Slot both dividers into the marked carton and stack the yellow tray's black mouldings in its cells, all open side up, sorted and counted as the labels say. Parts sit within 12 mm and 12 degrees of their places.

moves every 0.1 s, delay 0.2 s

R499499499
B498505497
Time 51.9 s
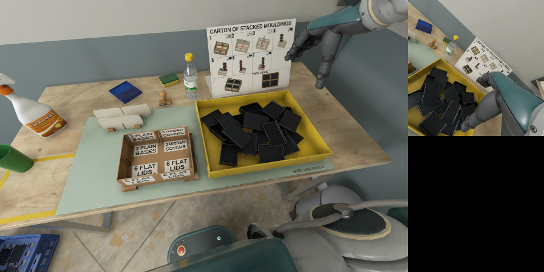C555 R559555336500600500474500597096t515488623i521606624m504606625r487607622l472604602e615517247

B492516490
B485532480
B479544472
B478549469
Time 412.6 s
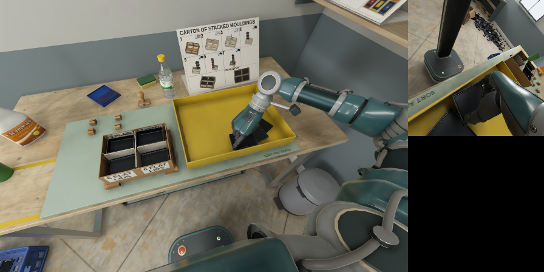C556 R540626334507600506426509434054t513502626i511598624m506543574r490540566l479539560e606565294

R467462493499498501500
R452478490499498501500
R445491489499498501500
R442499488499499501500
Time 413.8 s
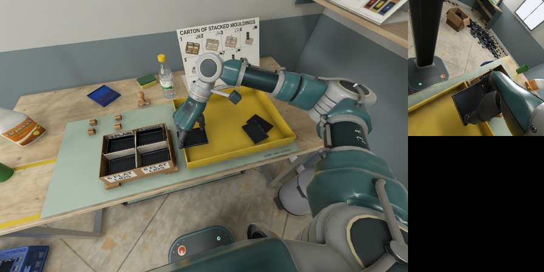C556 R486610324503600502429503429054t513502626i511598624m506543574r490540566l479539560e572568321

R443501488499499501500
R450506489500499501500
R459512490500498502500
R476510493
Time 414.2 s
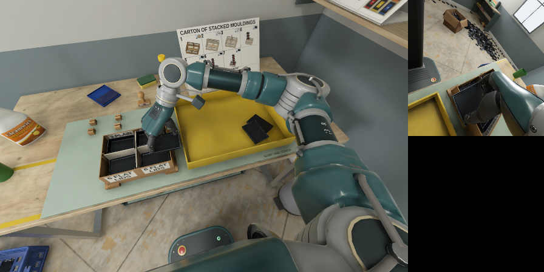C556 R461611319502600500431501428054t513502626i511598624m506543574r490540566l479539560e553569327

R490504497500500501500
R499500499
hold
hold
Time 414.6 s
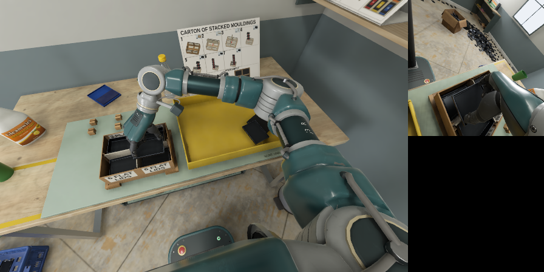C556 R455613318500600500432500427054t513502626i511598624m506543574r490540566l479539560e547572327

hold
R504505493500498500500
R507509489500497500500
R507508490
hold
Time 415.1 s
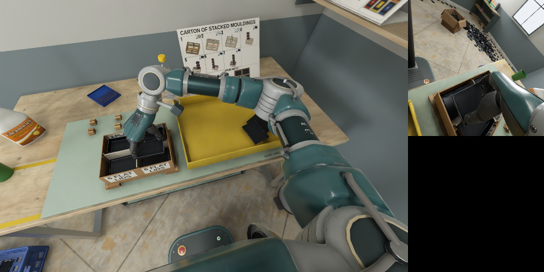C556 R456615316500600500433500426054t513502626i511598624m506543574r490540566l479539560e549573327

hold
hold
hold
R499507499
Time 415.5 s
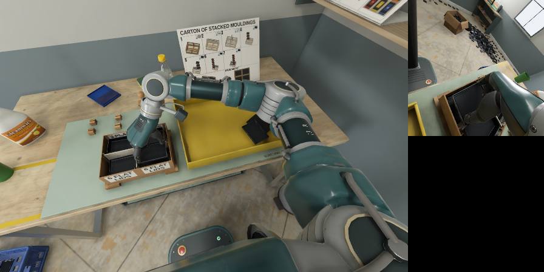C556 R457616315500600500433500425054t513502626i511598624m506543574r490540566l479539560e549573326

R499516499
R499524499e499508498
R499525499
R500520499
R500513498
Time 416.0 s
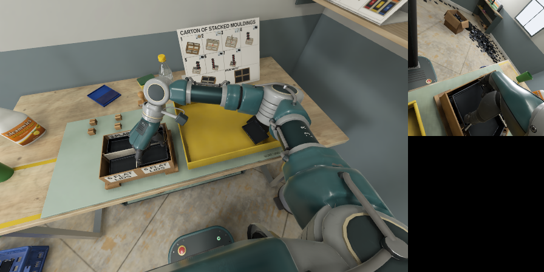C556 R457623316500600500433500425054t513502626i511598624m506543574r490540566l479539560e549576326

R500506499
hold
hold
Rt502498498i504491501
